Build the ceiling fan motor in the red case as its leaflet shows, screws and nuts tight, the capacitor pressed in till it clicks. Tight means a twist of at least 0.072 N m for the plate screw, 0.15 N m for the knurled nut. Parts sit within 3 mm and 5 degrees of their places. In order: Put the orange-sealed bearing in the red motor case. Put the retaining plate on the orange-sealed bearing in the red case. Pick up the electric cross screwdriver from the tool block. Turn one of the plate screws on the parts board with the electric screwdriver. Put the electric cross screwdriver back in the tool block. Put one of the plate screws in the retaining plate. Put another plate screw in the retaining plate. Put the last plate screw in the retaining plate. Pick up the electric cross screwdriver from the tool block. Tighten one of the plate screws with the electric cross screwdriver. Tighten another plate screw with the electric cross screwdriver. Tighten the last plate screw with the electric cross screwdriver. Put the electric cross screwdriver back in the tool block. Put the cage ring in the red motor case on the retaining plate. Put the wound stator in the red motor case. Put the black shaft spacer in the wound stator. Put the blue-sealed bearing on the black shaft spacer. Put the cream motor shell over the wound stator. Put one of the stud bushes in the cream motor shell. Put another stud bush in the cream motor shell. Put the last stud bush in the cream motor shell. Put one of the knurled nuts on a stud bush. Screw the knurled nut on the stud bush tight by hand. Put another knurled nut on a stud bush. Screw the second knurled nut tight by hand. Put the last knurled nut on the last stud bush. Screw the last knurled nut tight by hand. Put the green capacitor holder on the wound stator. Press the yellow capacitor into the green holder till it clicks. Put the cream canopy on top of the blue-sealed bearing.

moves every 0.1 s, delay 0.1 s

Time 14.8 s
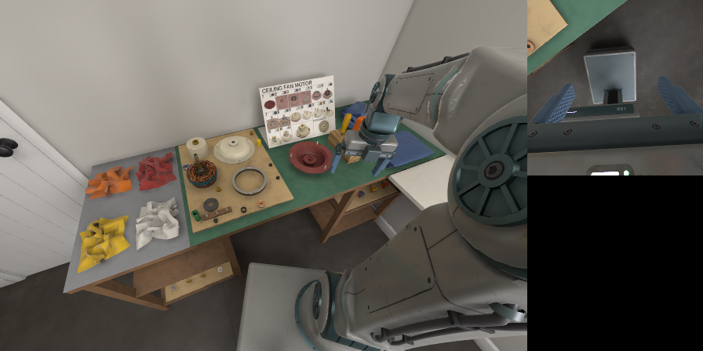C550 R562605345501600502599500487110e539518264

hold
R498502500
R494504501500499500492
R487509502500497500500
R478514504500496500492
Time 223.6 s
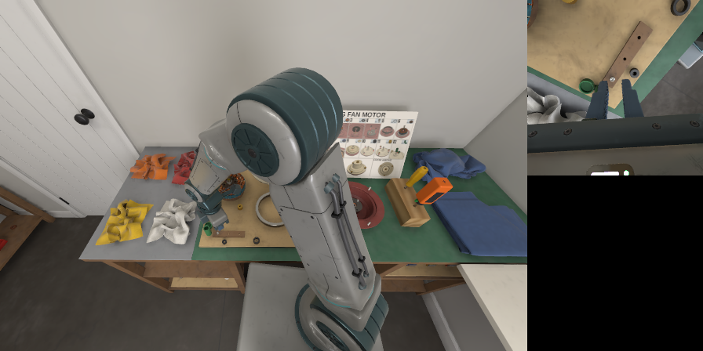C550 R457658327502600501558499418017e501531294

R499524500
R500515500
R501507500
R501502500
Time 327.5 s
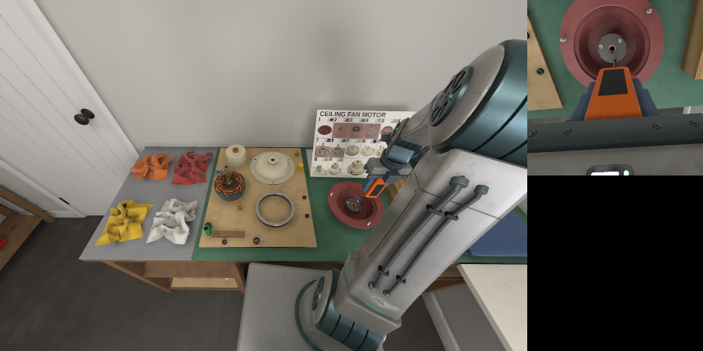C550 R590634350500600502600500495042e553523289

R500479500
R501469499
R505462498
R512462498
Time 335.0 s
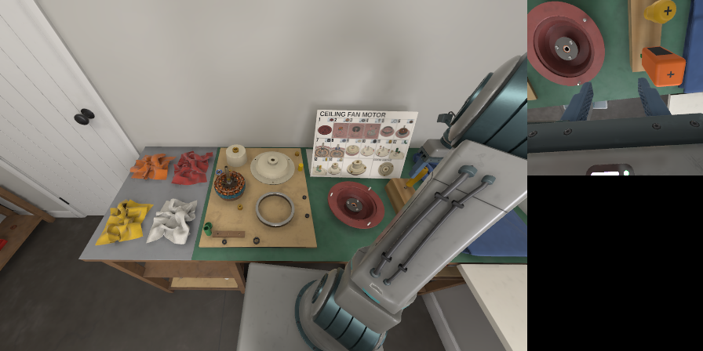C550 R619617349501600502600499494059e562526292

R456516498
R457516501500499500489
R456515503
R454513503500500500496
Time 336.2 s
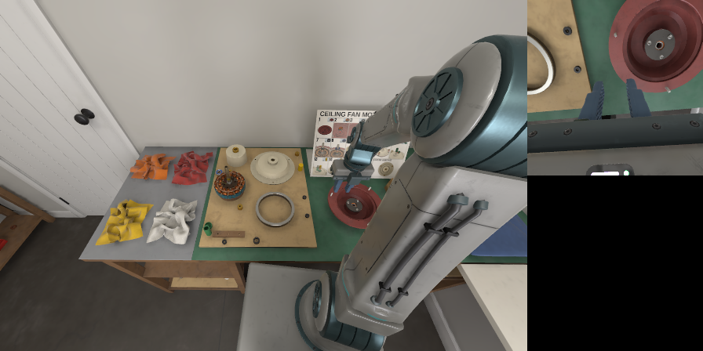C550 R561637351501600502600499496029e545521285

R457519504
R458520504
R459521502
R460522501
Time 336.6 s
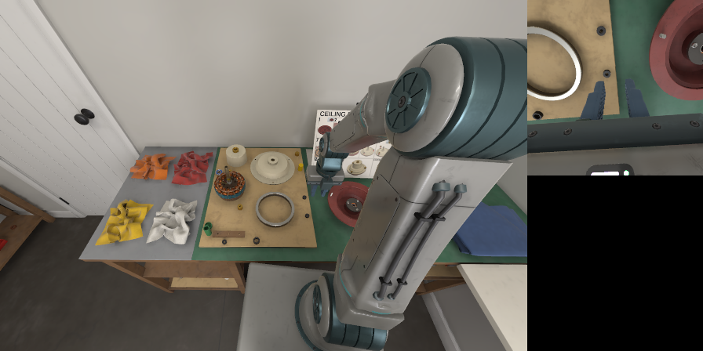C550 R543646352501600501600499497026e541522291

R463526500
R469531501
R479533502
R488531502
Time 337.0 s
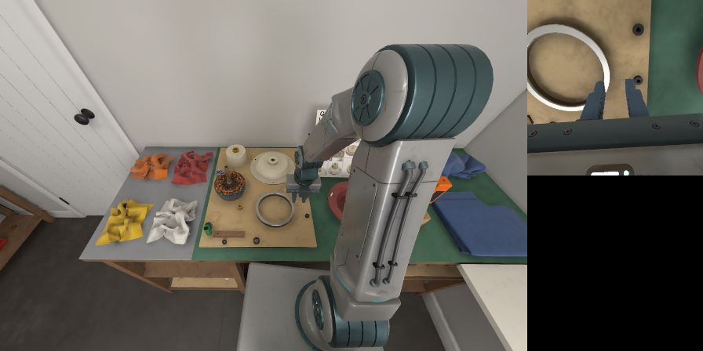C550 R529658352501600501600499497026e537526301

R495523500
R499515499
R501507500
hold
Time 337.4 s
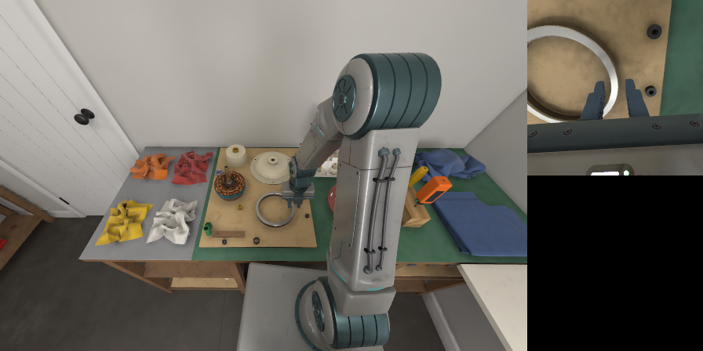C550 R527667353500600501600500497026e534531310

hold
hold
R499505499500500500503
R499511499500500500496
R498514499
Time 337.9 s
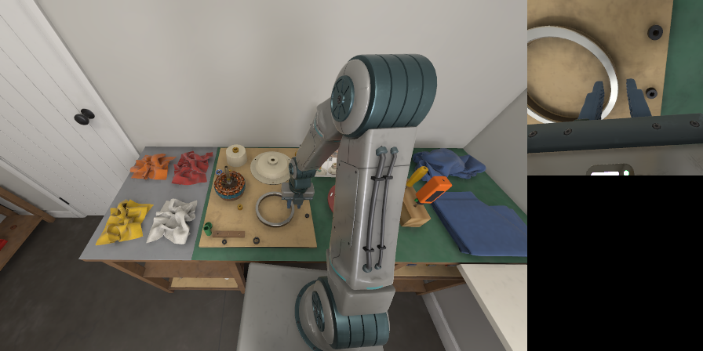C550 R526669353500600502600500497026e534532311

R498512500
R499507499
hold
R500500500
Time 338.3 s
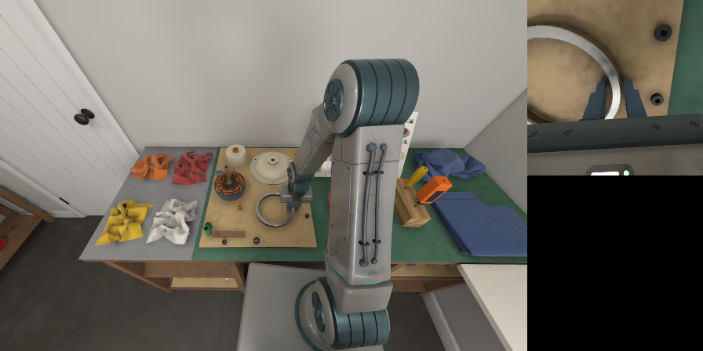C550 R526673352500600502600500497022e533534315

hold
R500500500500500500478
hold
hold
hold
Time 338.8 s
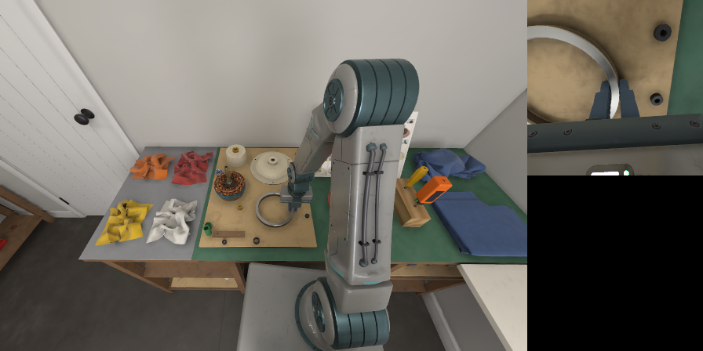C550 R526673352501600502600499497011e533534315

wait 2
R499496500
R499490500
R499481500
R500473499
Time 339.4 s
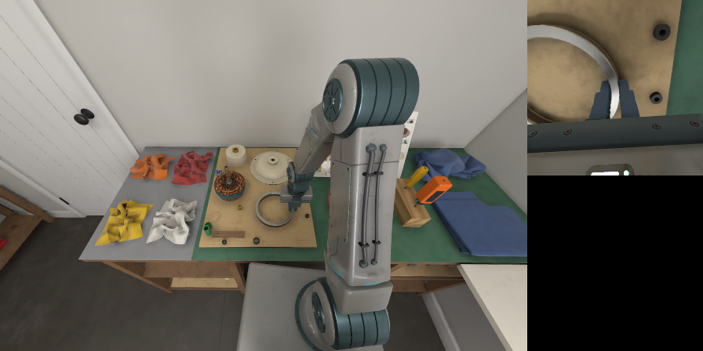C550 R526671352502600502600498497011e532534314

R501466499
R502463499
R504464500
R508468500
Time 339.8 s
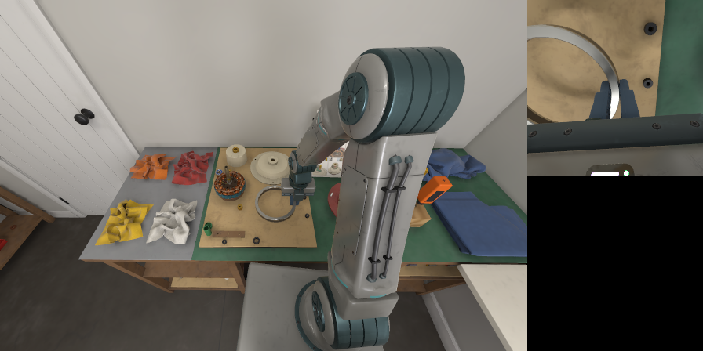C550 R526658352501600502600499497011e534527303

R518477501
R528486501
R534494502
R535498502
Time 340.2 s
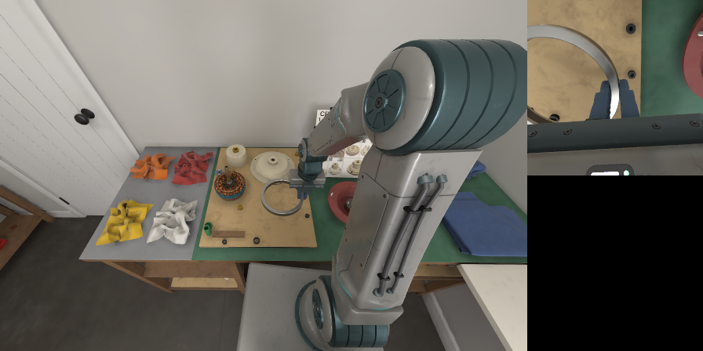C550 R534649352501600502600499497011e538523294

R536499502
R537499503
R536499502
R535500501
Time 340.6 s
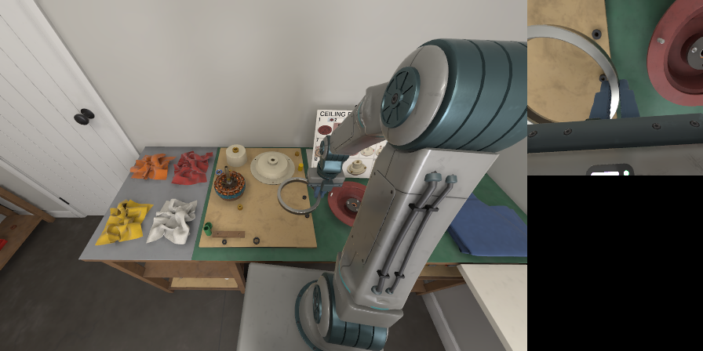C550 R549649353501600502600499497011e543524295

R535499501
R536497502
R536497502
R535498500
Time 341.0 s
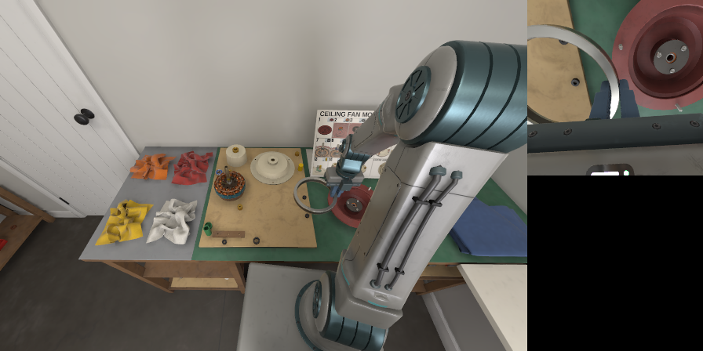C550 R564649354501600502600499497011e548525296

R535499501
R535499501
R535498501
R535498499
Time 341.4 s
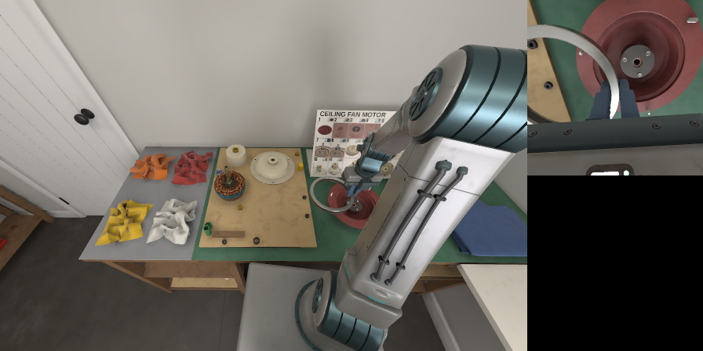C550 R580649354501600501600499497011e554527298

R536498499
R537498499
R537500501
R535504501
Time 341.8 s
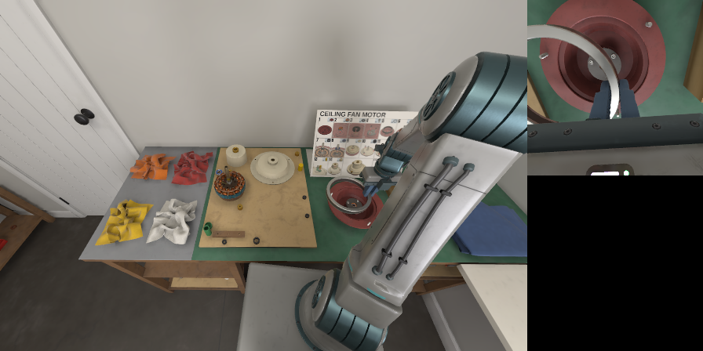C550 R595649354501600502600499497011e561529300

R526511501
R515516501
R505514501
R501508500
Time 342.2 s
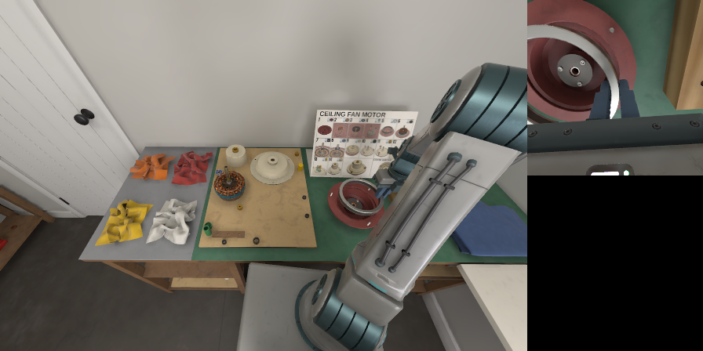C550 R607653355501600502600499497011e568533304

hold
hold
R499498500
R499498500500500502500
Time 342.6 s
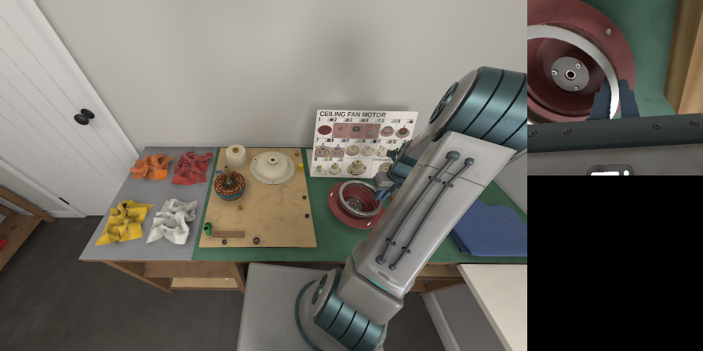C550 R607656355502600502600498497011e569534306

hold
hold
R499499501500500502500
R499501501
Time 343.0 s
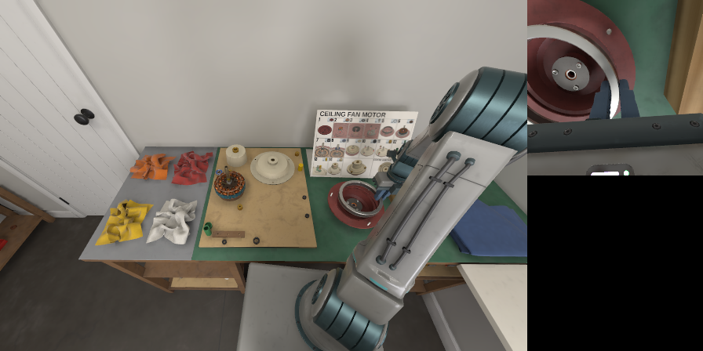C550 R607656355501600502600499497011e569534306

R499503501500500502500
R499505500500500502500
R498507500500500503500
R498509501
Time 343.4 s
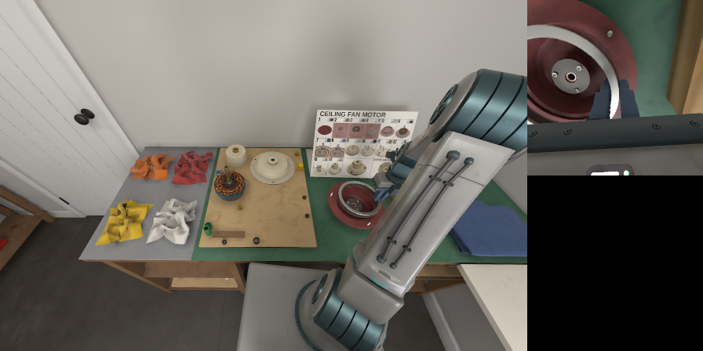C550 R607658355500600501600500497011e570535307

R499508501
R499506500
R499503500
R499501500
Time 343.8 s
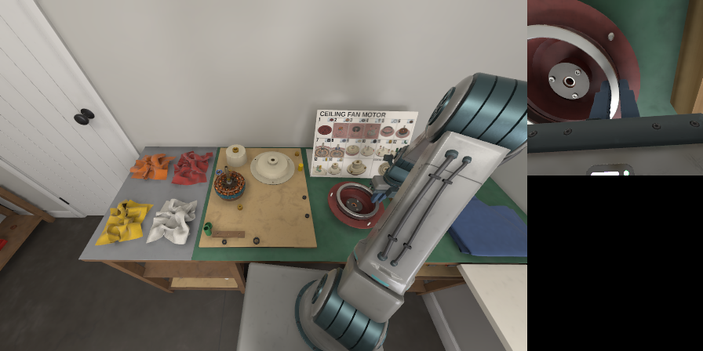C550 R607662355499600501600501497011e572537309

hold
hold
R499498499
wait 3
R500498499
R501499499
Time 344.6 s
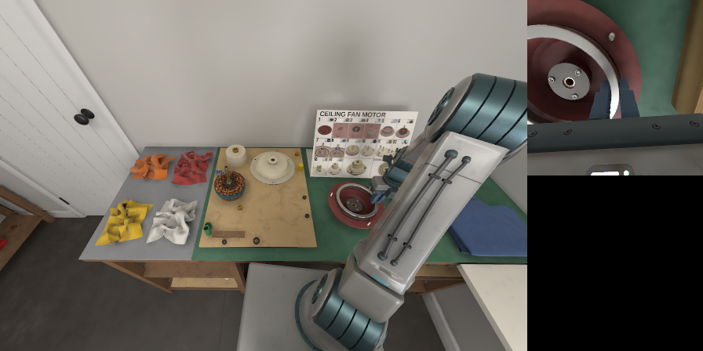C550 R606662355499600501600501497011e572538309

hold
R500499499
R499499499
R499499499
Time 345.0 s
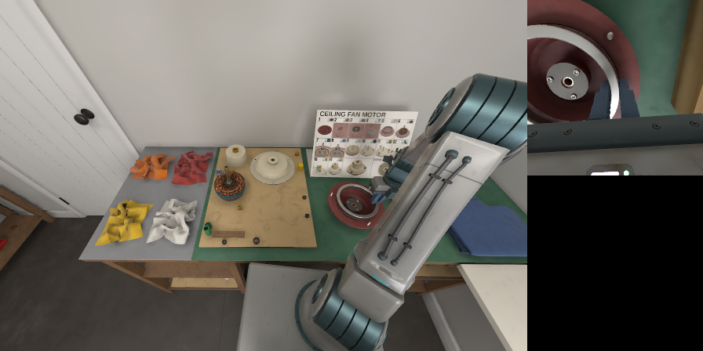C550 R607663355499600501600501497011e572538309

R499500500
R499500500
R499500500
R499500500
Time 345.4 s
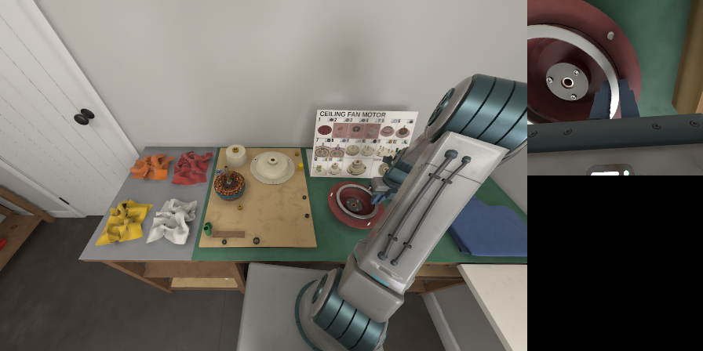C550 R607663355499600501600501497011e573538309

hold
R500500499
hold
R500500499
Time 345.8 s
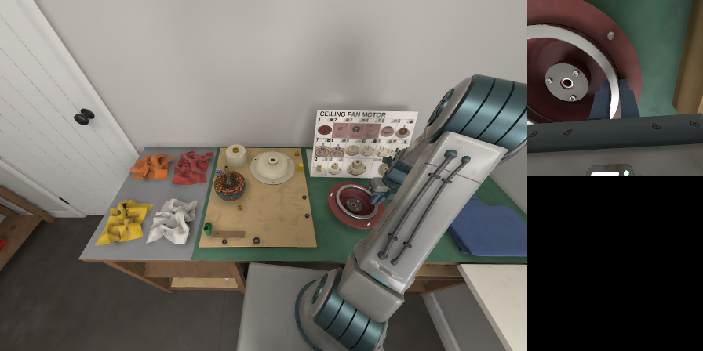C550 R607664355499600502600501497011e573538310

hold
hold
hold
R499499500500500500514
R499499500500500500509
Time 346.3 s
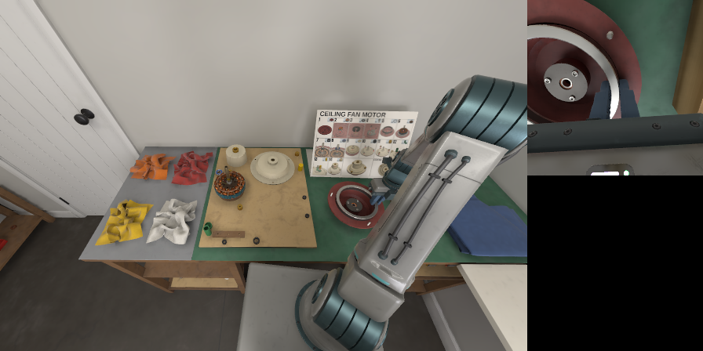C550 R607664355499600502600501497011e573539310

hold
hold
hold
hold
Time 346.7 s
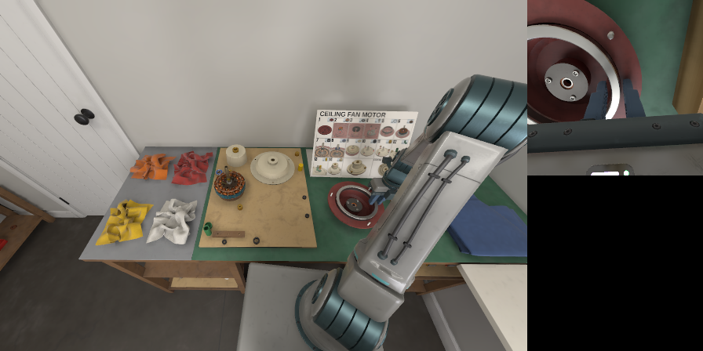C550 R606664355499600502600501497020e573538310

R500495500
R500489500
R499477499
R496467500
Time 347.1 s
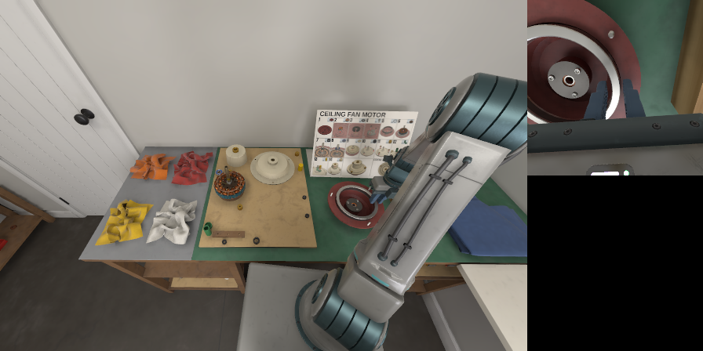C550 R606661355499600502600501497020e572537309

R484464502
R471468505
R462478506
R459486506500500500505
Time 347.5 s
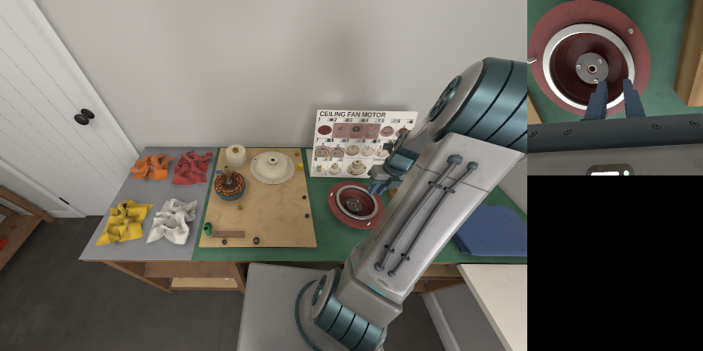C550 R598647356499600502600501497020e564530302

R455490507
R452489508
R450489508
R451488508
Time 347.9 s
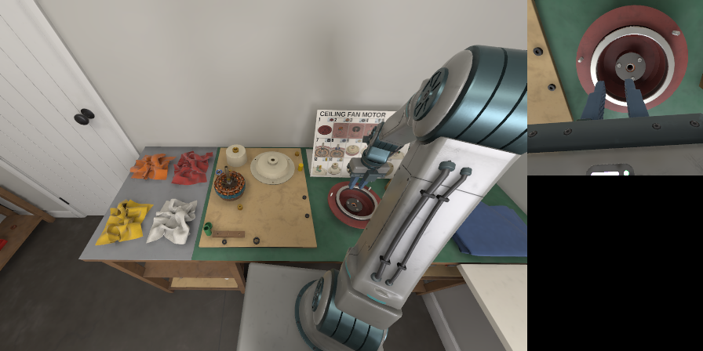C550 R579642359499600502600501497025e554526298

R451489507
R451490508500500500504
R452490509
R453491509
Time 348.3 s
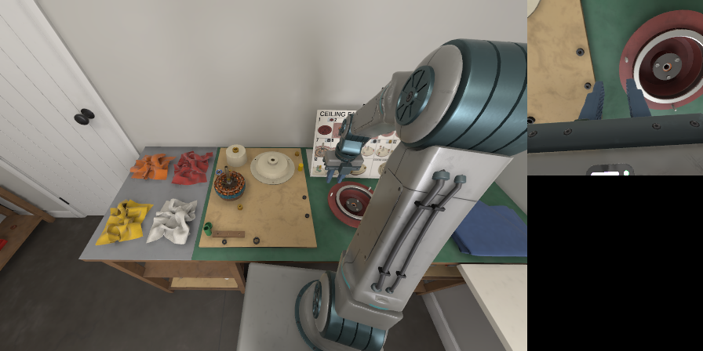C550 R558638363500600502600500497029e546524295

R453491508
R454491507500500500500
R453491507
R452492507500500500504
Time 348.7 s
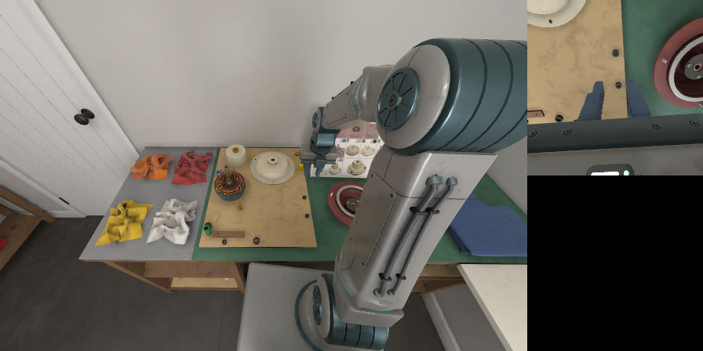C550 R538634366500600502600500496029e540523294

R452491508
R452489507
R453489508500500500500
R454492509
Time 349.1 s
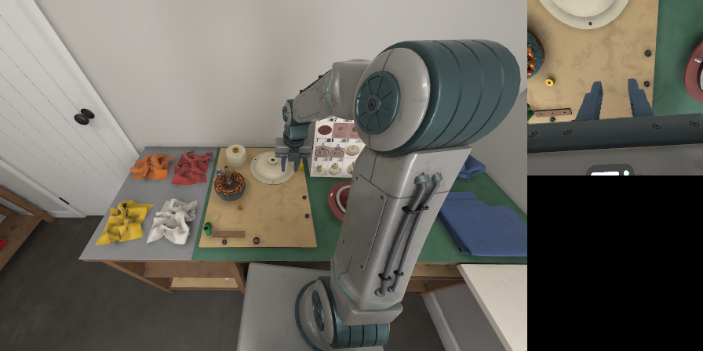C550 R517629369500600502600500496033e535524295

R454496509
R453498507500500500503
R452500506
R452501506500499500496
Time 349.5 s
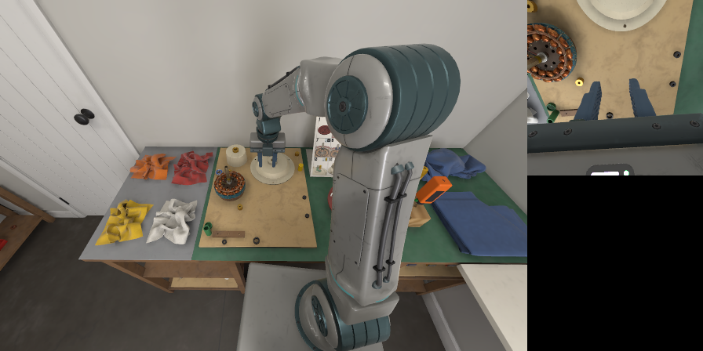C550 R497628372501600501600499496036e529526300

R453501508
R454499508
R453499508
R454500506
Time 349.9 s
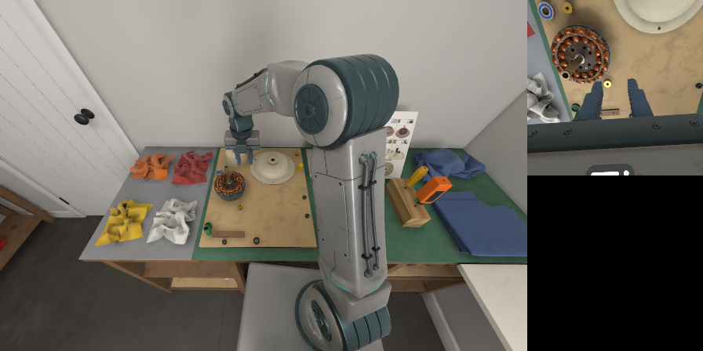C550 R477628376501600501600499497032e521531307

R460506505
R469513504
R483515503
R494512501
